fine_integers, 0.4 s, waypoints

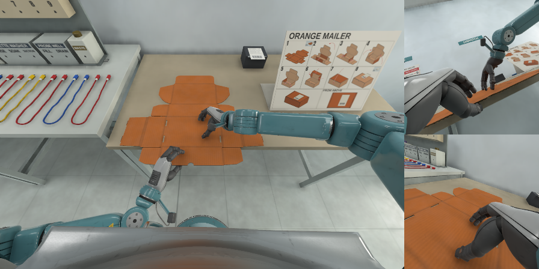R 510 5 20, -2 48 -88, 99 16 6, 70, tips 16 4 125, 21 90 126, 4 89 125. L 373 82 15, 70 -46 -54, -62 -1 -79, 26, tips 15 -26 124, 21 -68 125, 4 -66 125. Base. Head 1 57. Camera 157 1 501, 55 1 -84, 2 -100 0
50987,453,2022,-17718,-21113,-5205,7006,1570,427,12473,2105,8964,12587,429,8901,12516,37315,8242,1538,-15732,19735,-13033,2642,1539,-2557,12435,2117,-6783,12502,429,-6615,12511,0,0,0,172,9913

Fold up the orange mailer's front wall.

50942,421,1552,-17789,-21213,-5130,5105,1558,2018,12431,2105,8107,12587,423,8386,12508,38695,8306,3780,-18473,21304,-11366,1067,1544,-2477,12428,2116,-6114,12505,430,-5775,12516,31,2,1,175,9912
